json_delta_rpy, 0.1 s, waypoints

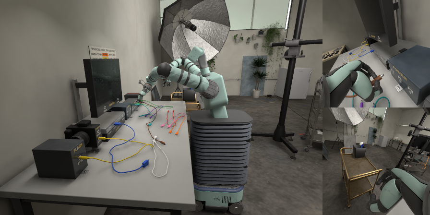R 441 -410 143, 28 -41 -87, -82 -57 0, 16, tips 14 20 91, 14 59 92, 6 37 62. L 604 145 116, 44 1 -90, 0 -100 -1, 0, tips 14 -35 89, 15 -52 91, 5 -37 53. Base. Camera 293 1363 423, 11 -96 -27, -99 -11 -2

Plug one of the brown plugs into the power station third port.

{"right": {"position": {"x": 0.5, "y": 0.6, "z": 0.0}, "rotation": {"roll": -0.2, "pitch": 0.0, "yaw": 0.5}, "grip": 0.20, "thumb": {"thumb_x": 0.1, "thumb_y": -1.0, "thumb_z": -0.3}, "index": {"index_x": -0.1, "index_y": -0.1, "index_z": -0.1}, "middle": {"middle_x": 0.0, "middle_y": 0.0, "middle_z": 0.1}}, "left": {"position": {"x": 9.0, "y": -19.7, "z": -38.1}, "rotation": {"roll": 0.0, "pitch": 6.1, "yaw": -0.5}, "grip": 0.01, "thumb": {"thumb_x": 4.2, "thumb_y": -20.0, "thumb_z": -14.9}, "index": {"index_x": 5.3, "index_y": 21.0, "index_z": -15.9}, "middle": {"middle_x": 0.0, "middle_y": 0.0, "middle_z": 0.1}}, "base": {"forward": 0.5, "left": -0.9, "turn_left": 0.0}}
